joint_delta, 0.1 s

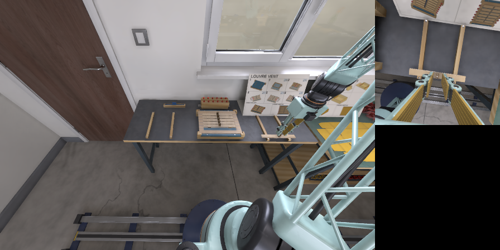R joints 38 35 121 0 24 -38, 532 -394 70, 0 0 -100, -1 -100 0, 30. Torso joints 13. Base. Head 0 50. Camera 57 210 707, 64 0 -77, 0 -100 0

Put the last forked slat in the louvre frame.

R500513504500481500500 B500500500
